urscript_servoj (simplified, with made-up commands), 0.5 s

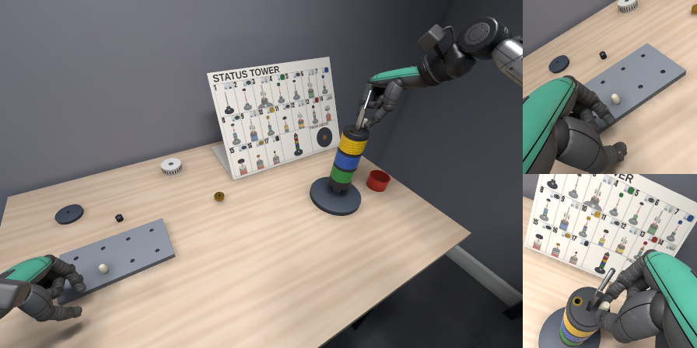R joints 78 69 -50 83 96 -70 2, 588 -371 995, -6 28 -96, 98 21 0, 0, tips 17 35 124, 17 56 125, 7 45 64, -10 43 57, -22 42 52. L joints 73 92 -88 143 37 -46 82, 396 218 826, 3 -29 -96, -100 -9 0, 13, tips 15 -27 125, 15 -66 125, 7 -44 74, -10 -40 66, -22 -39 59. Torso joints 200. Base. Head -14 31. Camera 165 -21 1256, 73 -20 -66, -23 -97 4
right: servoj([1.3626, 1.2038, -0.8803, 1.4440, 1.6684, -1.2258, 0.0410])
right: rq_move(255)
right: set_thumb([0.017, 0.035, 0.124])
right: set_index([0.017, 0.056, 0.125])
right: set_middle([0.007, 0.045, 0.064])
right: set_ring([-0.010, 0.043, 0.057])
right: set_little([-0.022, 0.042, 0.052])
left: servoj([1.2739, 1.6108, -1.5362, 2.4959, 0.6388, -0.7977, 1.4329])
left: rq_move(220)
left: set_thumb([0.015, -0.027, 0.125])
left: set_index([0.015, -0.066, 0.125])
left: set_middle([0.007, -0.044, 0.074])
left: set_ring([-0.010, -0.040, 0.066])
left: set_little([-0.022, -0.039, 0.059])
set_torso([0.200])
set_base([0.000, 0.000, 0.0000])
set_head([-0.2361, 0.5429])

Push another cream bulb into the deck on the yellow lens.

right: servoj([1.3382, 1.2049, -0.8852, 1.4425, 1.6700, -1.2020, 0.0304])
right: set_thumb([0.018, 0.058, 0.115])
right: set_index([0.020, 0.032, 0.115])
right: set_middle([0.007, 0.045, 0.063])
right: set_little([-0.021, 0.042, 0.051])
left: servoj([1.2752, 1.6051, -1.5346, 2.4926, 0.6424, -0.8017, 1.4316])
left: rq_move(221)
left: set_index([0.016, -0.066, 0.125])
left: set_little([-0.021, -0.039, 0.059])
set_base([0.000, 0.000, 0.0004])
